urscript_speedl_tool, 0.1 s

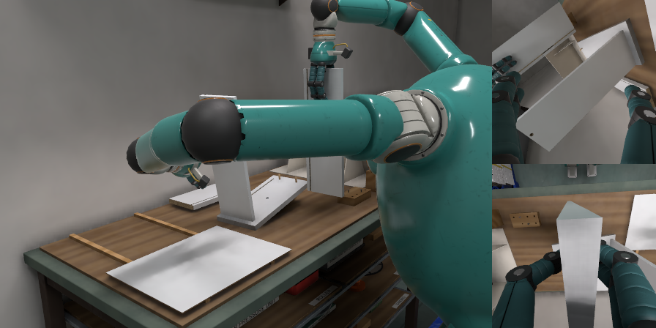R 209 117 1233, 1 100 0, -65 0 -76, 5, tips 0 -12 144, 12 10 146, -12 10 146. L -71 250 1043, 57 27 78, -62 76 19, 126, tips 0 76 145, 12 -75 147, -12 -74 147. Base. Camera 480, -1 24 97, 100 3 0

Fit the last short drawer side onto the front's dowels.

speedl(in_tool([-0.011, -0.104, -0.008, 0.00, 0.00, 0.00]), a=5) # right
rq_move(255) # right
set_thumb([0.000, 0.000, 0.000]) # right
set_index([0.000, 0.000, 0.000]) # right
set_middle([0.000, 0.000, 0.000]) # right
speedl(in_tool([-0.056, 0.086, 0.112, 0.41, -0.42, 1.28]), a=5) # left
rq_move(0) # left
set_thumb([0.000, 0.000, 0.000]) # left
set_index([0.000, 0.000, 0.000]) # left
set_middle([0.000, 0.000, 0.000]) # left
set_base([0.000, 0.000, 0.00])
